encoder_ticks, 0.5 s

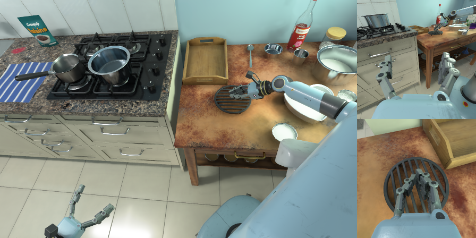R joints -7 32 89 -107 37 -54, 488 -351 40, 72 39 -57, 49 -87 3, 0. L joints 12 36 55 -56 89 -115, 455 356 138, 36 -93 -7, -93 -35 -13, 104. Torso joints 535. Camera 118 175 792, 49 -27 -83, -63 -77 -12
1971,2407,3056,826,2474,1433,0,2182,2462,2669,1408,3060,742,104,535

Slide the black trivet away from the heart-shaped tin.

2066,2249,3015,639,2533,1483,0,2187,2460,2664,1404,3062,743,104,534
